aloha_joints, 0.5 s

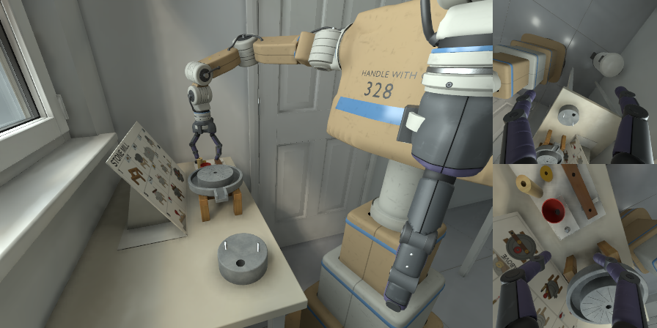R joints 107 72 -128 82 -69 8 -35, 327 -564 131, -1 1 -100, -71 70 1, 68, tips 0 -46 147, 0 38 147. L joints 124 18 -112 106 -70 28 14, 369 160 297, 0 0 -100, 95 30 0, 126, tips 0 73 146, 0 -72 147. Torso joints 576. Base. Camera 601 226 469, -45 -79 -42, -86 51 -3
[2.173, 0.305, -1.960, 1.842, -1.227, 0.490, 0.247, 1.00, 0.000, 0.073, 0.146, 0.000, -0.072, 0.147, 1.870, 1.250, -2.232, 1.433, -1.207, 0.148, -0.617, 0.54, 0.000, -0.046, 0.147, 0.000, 0.038, 0.147, 0.576, 0.000, 0.000, 0.000]

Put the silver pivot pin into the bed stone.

[2.175, 0.306, -1.959, 1.841, -1.228, 0.494, 0.245, 1.00, 0.000, 0.074, 0.146, 0.000, -0.073, 0.147, 1.650, 1.228, -2.165, 1.244, -1.069, 0.182, -0.740, 0.27, 0.000, -0.027, 0.147, 0.000, 0.022, 0.147, 0.575, 0.000, 0.000, 0.000]
